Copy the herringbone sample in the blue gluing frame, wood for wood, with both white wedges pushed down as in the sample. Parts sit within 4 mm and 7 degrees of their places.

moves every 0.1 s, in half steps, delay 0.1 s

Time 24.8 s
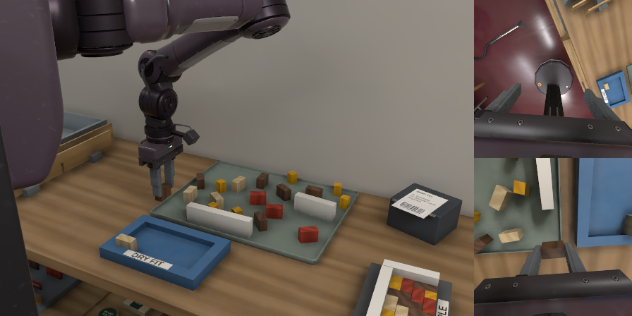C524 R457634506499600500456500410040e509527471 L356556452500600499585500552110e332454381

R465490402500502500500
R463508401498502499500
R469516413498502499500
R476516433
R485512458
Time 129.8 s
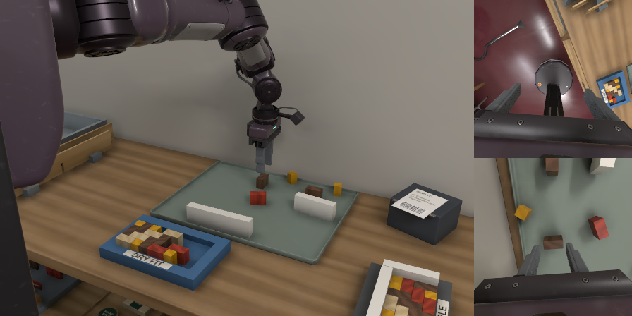C524 R518638544500600500460500408045e500534479 L356556452500600499585500552110e333454381

R498516496500502500503
R498534496500504500500
R498538496
R500532497
R498518496
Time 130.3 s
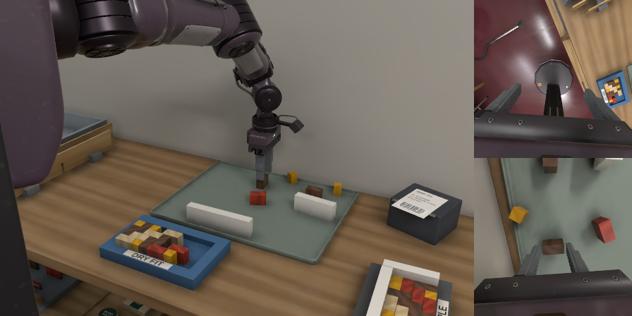C524 R518645544500600500458500409048e496538481 L356556452500600500585500552110e333454381

hold
hold
hold
hold
hold
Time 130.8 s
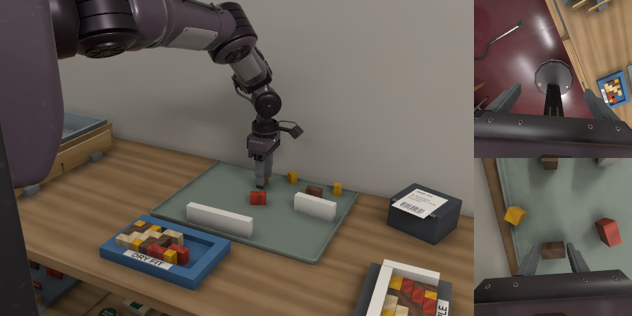C524 R518647544500600500459500409048e495540482 L356556452500600500585500552110e333454381

R498498496500500500489
hold
hold
hold
hold
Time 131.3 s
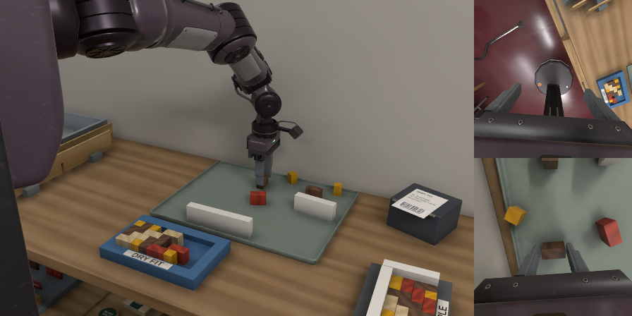C524 R518647545500600500459500409040e495540482 L356556452500600499585500552110e333454381

hold
R498480496
R498454496500500500495
R493434482
R481424460
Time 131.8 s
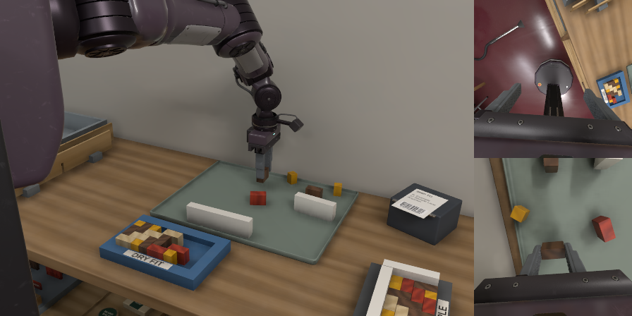C524 R518641545500600500459500409040e497537481 L356557452500600499585500552110e333454381

R466438436500502500500
R452470415
R443492403499502502500
R436500393499502502500
R432502385499502502500e537484435
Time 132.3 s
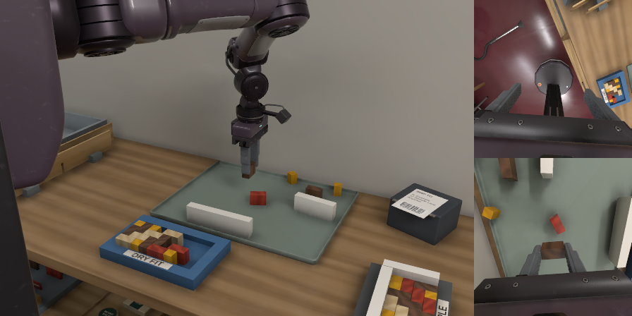C524 R507631524501600500457501410040e516524462 L356556451500600500585500552110e333454381

R432500382499502502500e531488433
R430498381499502502500
R432498379499502502500
R432502382499502502500
R436508387499502502500e506492472
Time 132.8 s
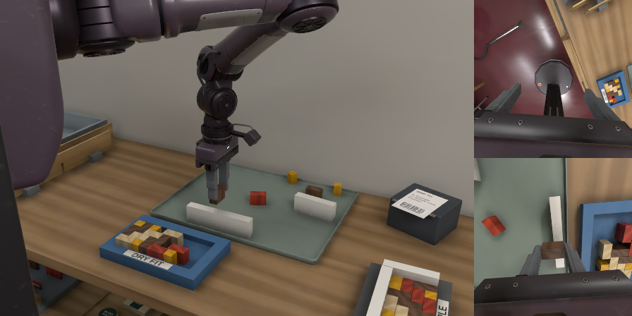C524 R488631491500600500455500411040e524519444 L356556452500600499585500552110e333454381

R440512398e505496481
R452516415e501498496
R466516439e499502504
R482510468e499502504
hold
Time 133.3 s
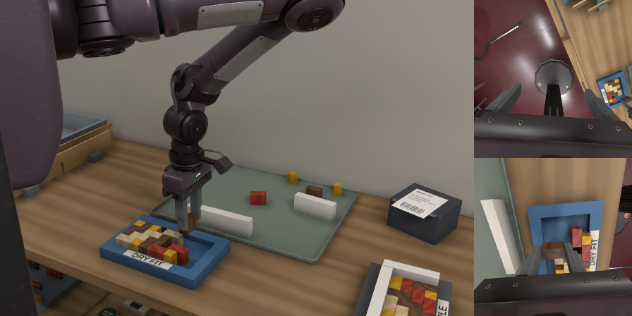C524 R475635469500600500455500411040e525518439 L356556452500600499585500552110e333454381

R500498497
hold
hold
R500502497
R500516497
R500532497
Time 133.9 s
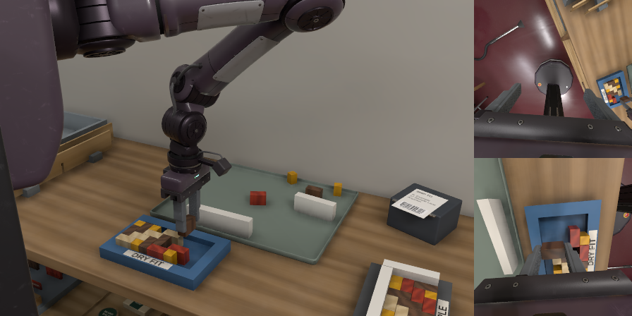C524 R475635469500600500455500411040e525518440 L356556452500600500585500552110e333454381

R498540499
R497538500
R490524503
R484508505
R480500507
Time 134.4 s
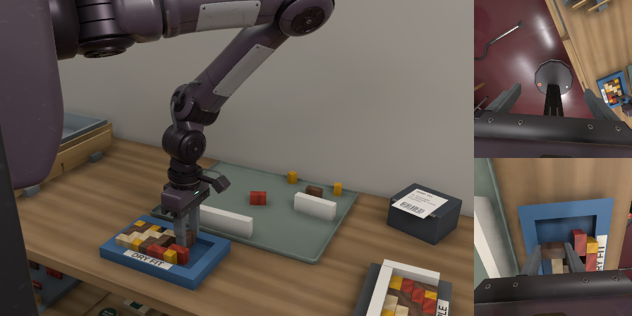C524 R474645469500600500455500411040e523521449 L356556452500600499585500552110e333454381

R481500508
R489500504
R496498499
hold
hold
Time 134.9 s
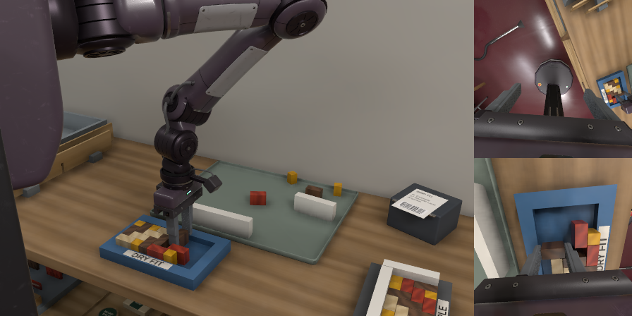C524 R471645471500600500455500411040e521522453 L356556452500600500585500552110e333454381

R497498498500502500510
R498498499500500500505
R498498499
hold
hold
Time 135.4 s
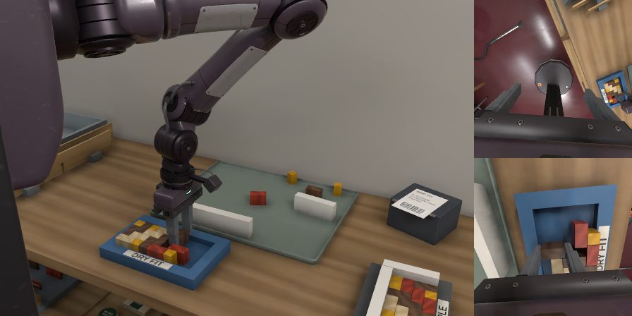C524 R471645471500600500455500411043e521522453 L356556452500600500585500552110e333454381

hold
R501496496
R501480496
R504466501
R514472521
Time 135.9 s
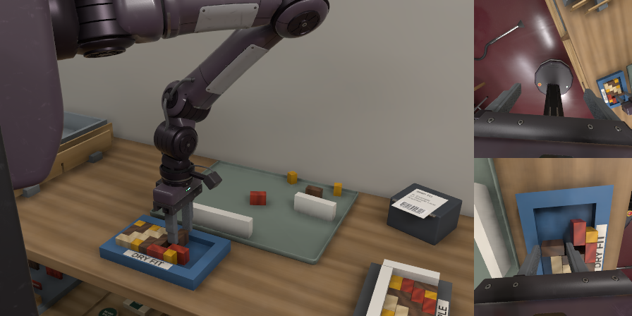C524 R471642471500600500455500411045e522522451 L356556452500600499585500552110e333454381

R523486543
R528498555
R527506554
R515520529
R502530504
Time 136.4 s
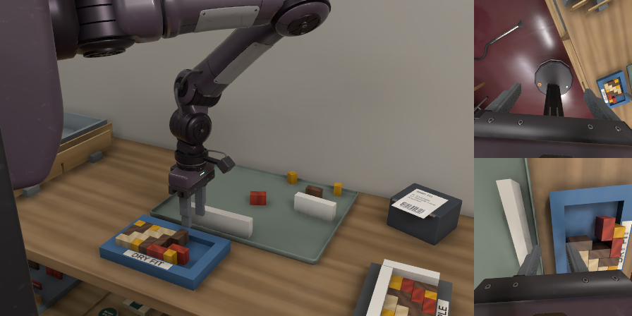C524 R477641484500600500455499411045e522521450 L356556452500600499585500552110e333454381

R492522481
R488506470
R487498475
R492498484
R499498494
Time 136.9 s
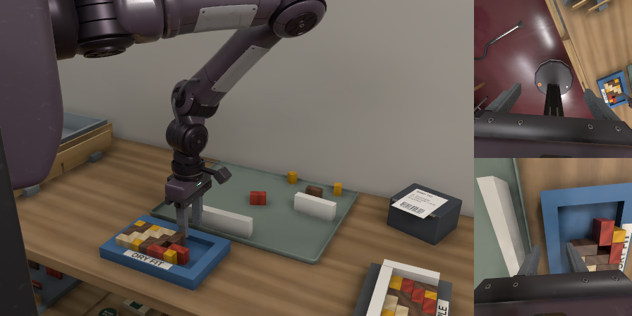C524 R475645479500600500455500411044e521522453 L356556452500600500585500552110e333454381

R503496502
R502476504e507498481
R502458501e512496471
R501468498e507496481
hold
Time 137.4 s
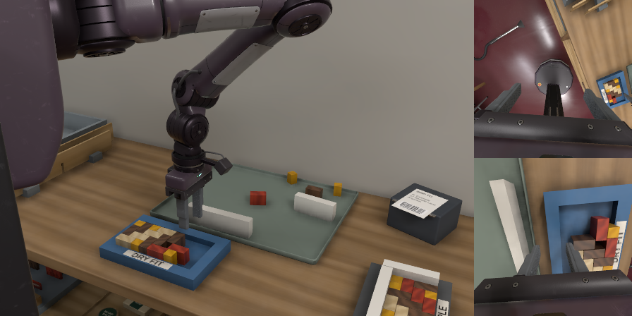C524 R475640480500600500455500411045e523521449 L356556452500600499585500552110e333454381

hold
hold
hold
R500498497
R509488502500508500503
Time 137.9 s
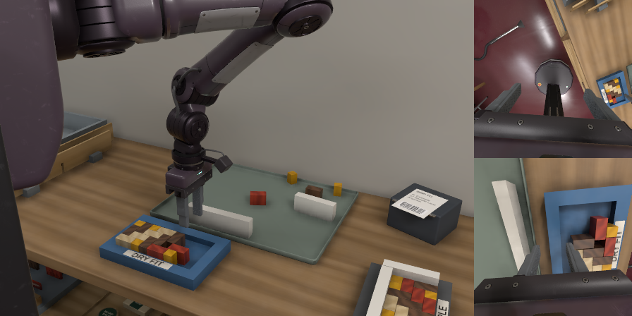C524 R476639480500600500455500411045e523521448 L356557452500600499585500552110e333454381

R521472511500518500500
R548470527501534498500
R576484546501556498500
R593496556500568500500e506506482
R597500557500570500500
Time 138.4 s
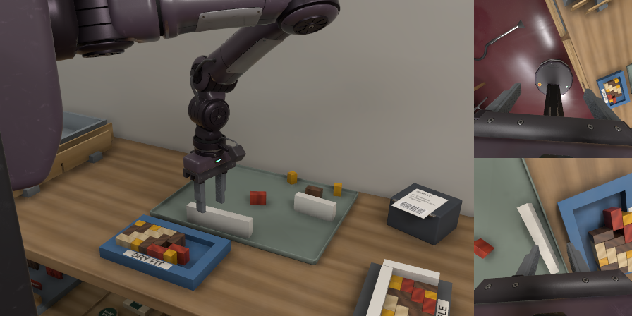C524 R489634489500600500427500431048e525519443 L356556452500600500585500552110e333454381

R594500558500570500500
R594498558500570500500
R594496558501570498500
R596496556501570498500
R594498558501570498500
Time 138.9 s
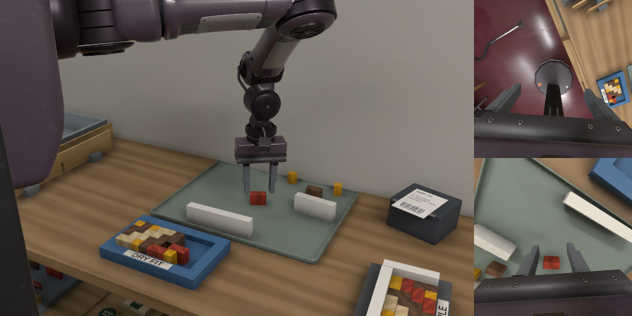C524 R516635506500600499400500493048e524522445 L356556452500600500585500552110e333454381

R596498559501570498500
R596502556501558498500
R592510554501540498500
R580512547501522498500
R562510538501508498500
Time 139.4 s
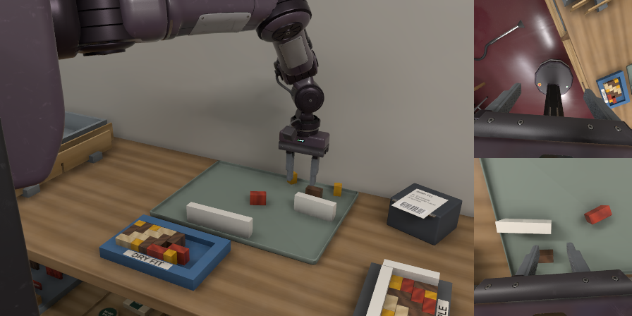C524 R542637523499600499411500545048e516526462 L356556452500600500585500552110e333454381

R539506522
R516500505
hold
hold
hold
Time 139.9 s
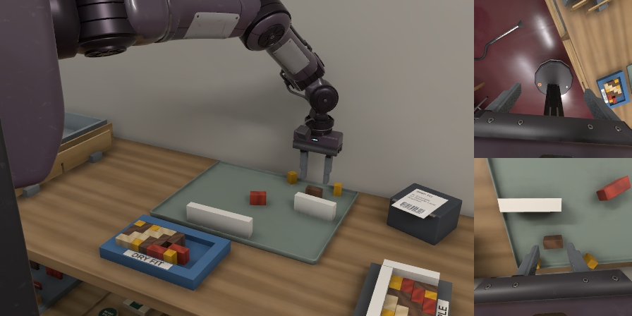C524 R549638527500600500412500547048e509531471 L356556452500600500585500552110e332454381

hold
R498518499
R498536499500502500500
R498538496
R498530496
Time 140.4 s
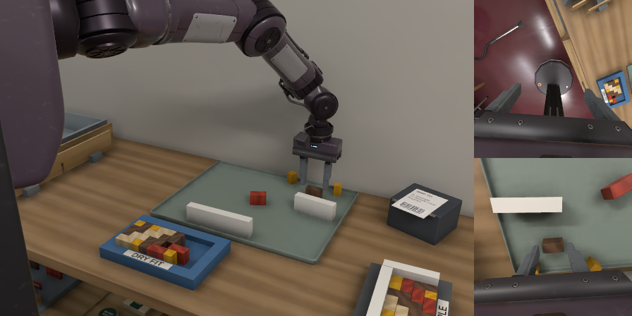C524 R549644527500600499412500547048e507534473 L356556452500600499585500552110e333454381

R498516496
R498504496
hold
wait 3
R498496496500500500489
hold
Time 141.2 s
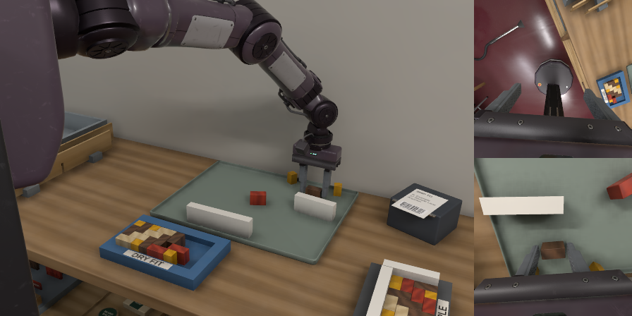C524 R549647527500600500412500547048e505537474 L356556452500600500585500552110e332454381

hold
hold
hold
hold
R500480497501500498495
R500452497
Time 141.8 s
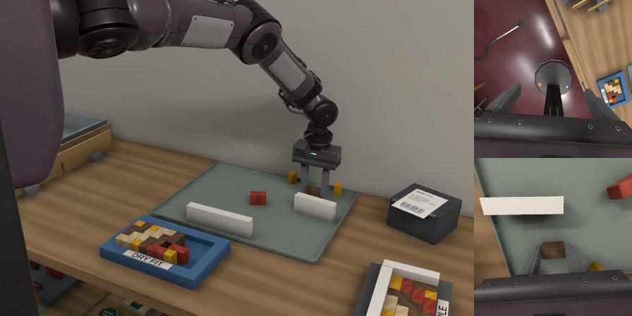C524 R549647527500600499412500547040e505537474 L356556452500600500585500552110e333454381

R489434484500494500500
R468428463499480502500
R448442442499464502500
R432470425499452502500
R421490416499444502500
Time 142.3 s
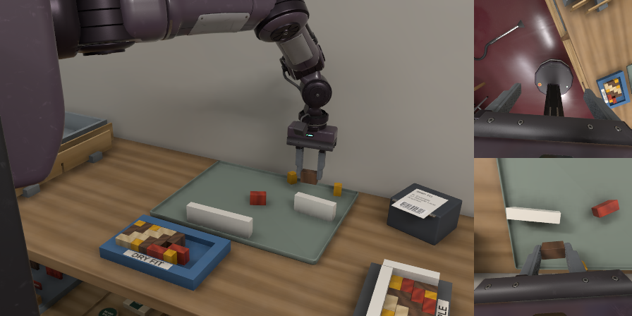C524 R543632521500600500406500533040e517525460 L356556452500600499585500552110e332454381

R413498410499438502500
R408500406500434500500
R405500404500434500500
R405498401499434502500
R406498400499434502500
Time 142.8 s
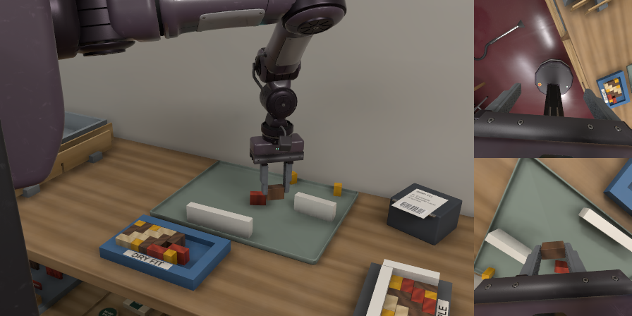C524 R519632496501600500404501474040e526518436 L356556452500600499585500552110e333454381

R407498401499432502500
R406500402499432502500
R408502404499436502500e499480482
R411506406500448500500e499492492
R418510414500462500500e499498512
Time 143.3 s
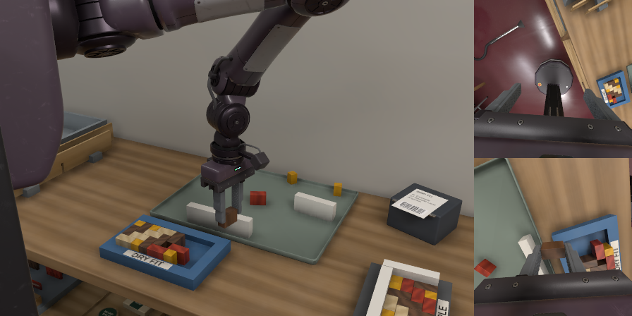C524 R494632469500600500439500421040e526510427 L356556452500600500585500552110e333454381

R433514430499480502500e500506523
R452516451
R477510474
R493502490
hold
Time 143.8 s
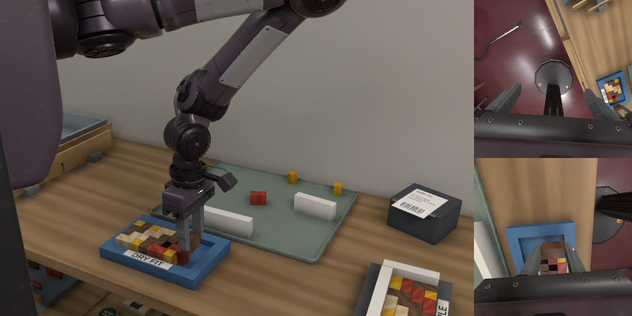C524 R478635453500600500454500411040e526511431 L356556452500600500585500552110e333454381

hold
R500516497
R500534497
R497542500
R496538502e490518555
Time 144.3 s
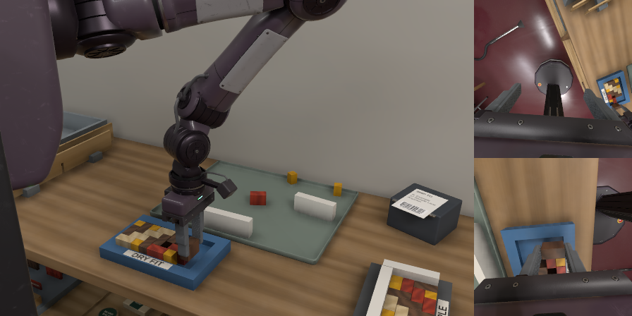C524 R478639452500600499454500411040e526513435 L356556452500600500585500552110e333454381

R489524501e488512551
R482508501e490510535
R476500502e493510525
R479500501e492508527
R487500500e495506516
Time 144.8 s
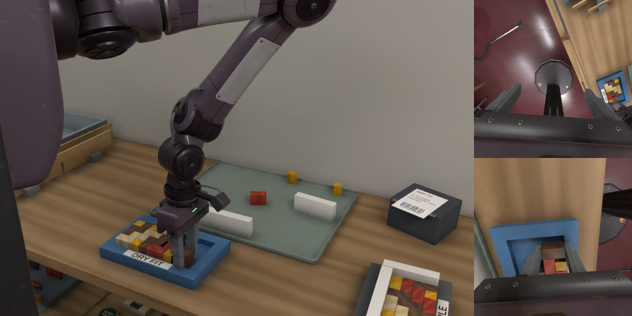C524 R474645454500600500454500411040e523517447 L356556452500600499585500552110e333454381

hold
hold
hold
R500498497500500500500
hold
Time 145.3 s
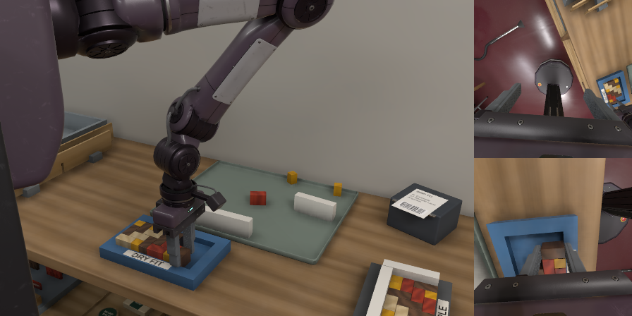C524 R473645454501600500454500411040e523518448 L356556452500600500585500552110e333454381

hold
hold
R498498496500500500510
R497498498500500500508
hold
R500498497
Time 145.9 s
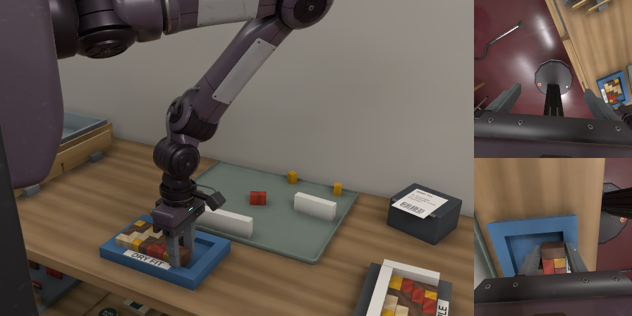C524 R473645454501600500454500411049e523518448 L356556452500600500585500552110e333454381

hold
R501476498
R500450503502498501500
R520448533502492501500
R545462570500482500500
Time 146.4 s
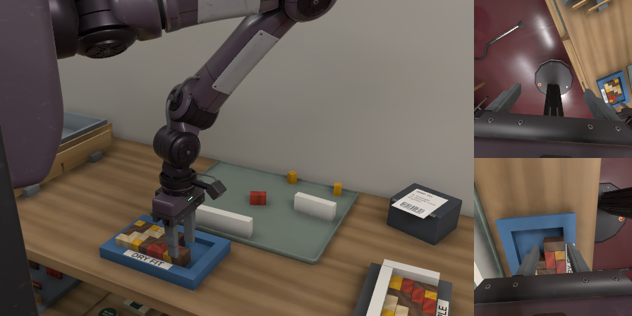C524 R474638455500600500456500410048e524514443 L356556452500600499585500552110e333454381

R561480598500476500500
R568494608500474500500e500510507
R568500611500474500500e498518519
R568498611500474500500e493520535
R568498608501474498500e491522541
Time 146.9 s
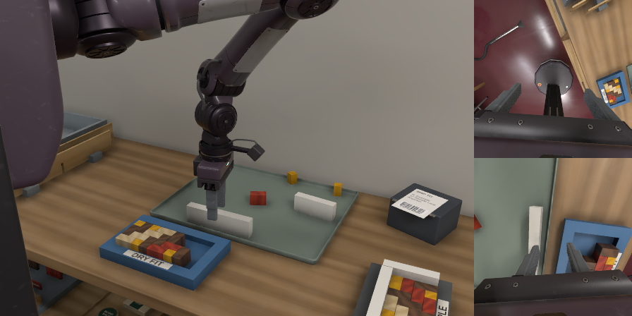C524 R491635484499600500478499403048e525513441 L356557452500600499585500552110e333454381

R568498608501474498500
R566502604501478498500
R563508599501484498500
R550514582
R540514563501498498500
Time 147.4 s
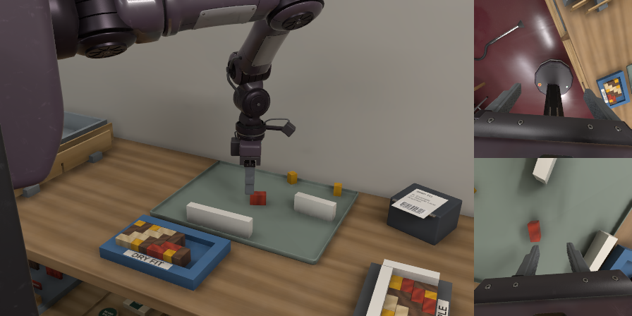C524 R509636514500600499498499400048e520520454 L356556452500600500585500552110e333454381

R523508536
hold
R501496496
hold
R500498497500500500480
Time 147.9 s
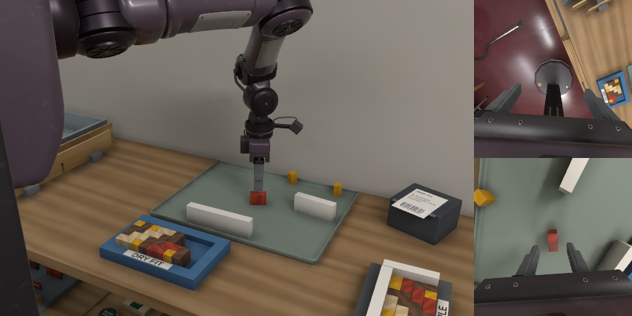C524 R513638521500600500498500400048e517523461 L356556452500600500585500552110e332454381

R498514499500502500500
R500532497
R501538496500502500500
R501536496
R500520497
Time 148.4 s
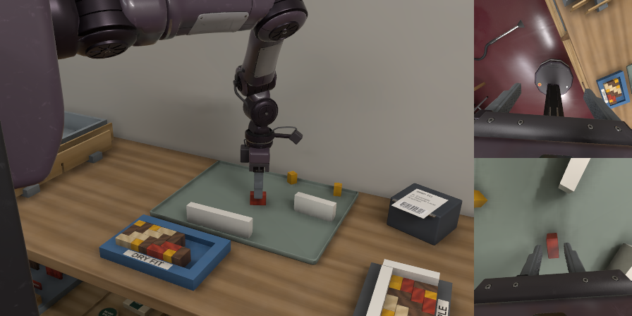C524 R513645521500600499497499400031e515526463 L356556452500600499585500552110e333454381

R498504496
hold
hold
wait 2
R500498497500500500488
R500498497
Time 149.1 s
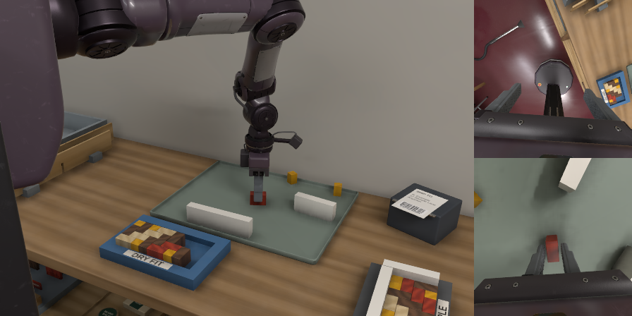C524 R513647521500600500496500400028e514527465 L356556452500600500585500552110e333454381

hold
hold
hold
hold
R500488497
R500464497501500498496
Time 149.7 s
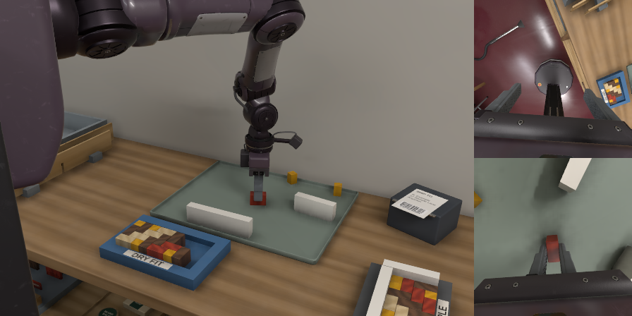C524 R513647521500600499496499400020e514527465 L356556452500600500585500552110e333454381

R493440492500502500500
R484426475500506500500
R468434453500512500500
R449462422500522500500e527472442
R435486401500528500500e522480446
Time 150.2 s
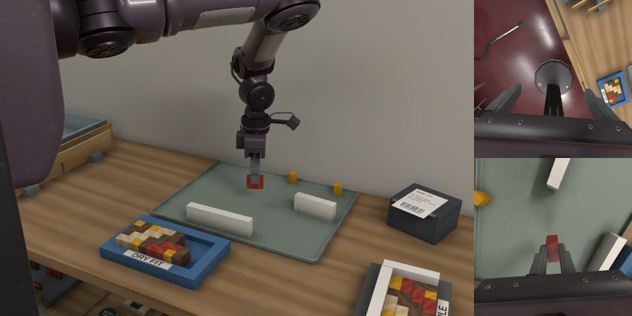C524 R510633516501600500491500400020e520520455 L356556452500600499585500552110e333454381

R428498394499528502500e517482452
R428500394500528503500e513484454
R429500395499530502500
R431502396500526500500
R433508397500520500500
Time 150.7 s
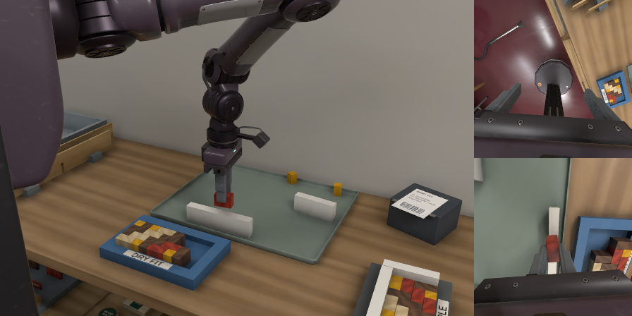C524 R491631487500600500464500407020e525514441 L356557452500600499585500552110e333454381

R440512411499514502500
R453516431499506502500
R468514453e500508507
R486506476
hold
